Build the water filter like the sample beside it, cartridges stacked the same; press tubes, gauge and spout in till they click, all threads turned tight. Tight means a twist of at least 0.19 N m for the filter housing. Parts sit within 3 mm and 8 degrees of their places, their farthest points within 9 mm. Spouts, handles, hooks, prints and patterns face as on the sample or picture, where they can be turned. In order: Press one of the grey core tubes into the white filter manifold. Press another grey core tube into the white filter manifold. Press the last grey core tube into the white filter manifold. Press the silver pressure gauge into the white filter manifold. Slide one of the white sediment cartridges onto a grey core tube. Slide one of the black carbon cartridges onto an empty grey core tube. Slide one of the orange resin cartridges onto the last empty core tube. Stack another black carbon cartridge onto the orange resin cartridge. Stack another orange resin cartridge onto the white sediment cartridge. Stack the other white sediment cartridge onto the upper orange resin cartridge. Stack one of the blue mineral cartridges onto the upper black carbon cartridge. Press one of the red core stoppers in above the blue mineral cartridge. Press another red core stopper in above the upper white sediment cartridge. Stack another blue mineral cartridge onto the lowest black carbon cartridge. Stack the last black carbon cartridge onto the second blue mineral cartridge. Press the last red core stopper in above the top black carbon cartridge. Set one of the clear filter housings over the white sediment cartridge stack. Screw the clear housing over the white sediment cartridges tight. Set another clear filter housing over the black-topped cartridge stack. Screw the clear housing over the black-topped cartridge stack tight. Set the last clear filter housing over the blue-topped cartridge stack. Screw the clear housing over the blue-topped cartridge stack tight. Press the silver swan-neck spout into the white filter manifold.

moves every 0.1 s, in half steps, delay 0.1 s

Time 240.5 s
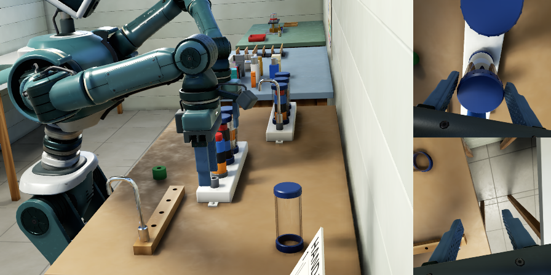C518 R493594479500600500480500402059e424557505 L504613623500600500597500477068e485523688

hold
L500500500500502500482
hold
L500500500500500500500
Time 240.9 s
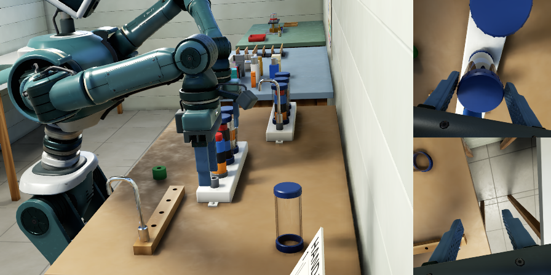C518 R493594479500600500480500402059e424557505 L504613623500600500597500477059e485523688

hold
hold
hold
L504500500499510498492
L504500500500550500500
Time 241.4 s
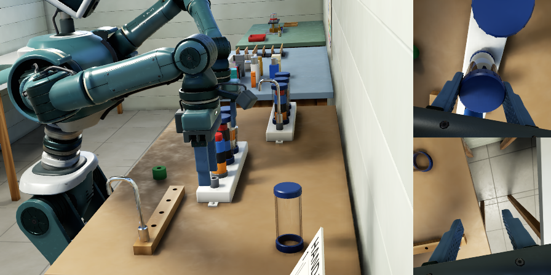C518 R492594479500600500480500402059e424557505 L503613623500600500597500475056e485523688

L504500500500590500500
L504500500500606500500e513522514
L504500500500610500500
L504500500500612500500
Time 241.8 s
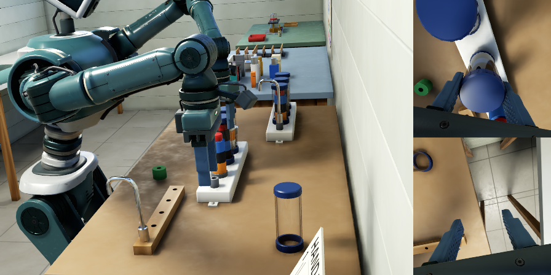C518 R492594479500600500480500402059e424557505 L503613623500600500555500417056e488528691

L504502498501612502500
L504502498501612502500
L504502498501612502500
L504502498501610502500
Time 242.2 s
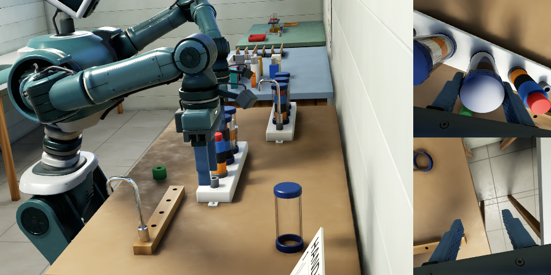C518 R492594479500600500480500402059e424557505 L503613624500600500466500406056e491534695

L504502498501610502500e509520505
L504502498501612502500
L504502498501612502500
L504502498501610502500
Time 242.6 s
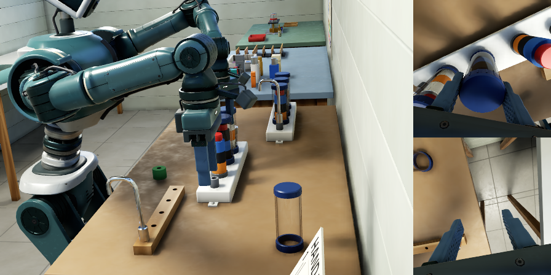C518 R492594479500600500480500402059e424556505 L503613624500600500413500451056e493539696

L504502498501612502500
L503502497499612503500e505518502
L503502497499610503500
L501502497501612502500
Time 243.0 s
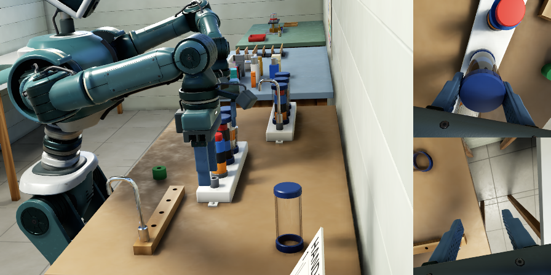C518 R492594479500600500480500402059e424557505 L504613624501600500405501530056e494543697

L501502497502612504500
L501502497502612504500
L501502497502612504500e504514498
L501502497503612503500
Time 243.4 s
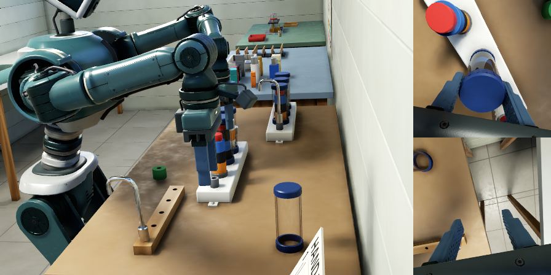C518 R493594479500600500480500402059e424557505 L504613624501600499458502591056e495546698

L502502499503612503500
L502502499503610503500
L502502499505612502500
L502502499504612500500e503508492
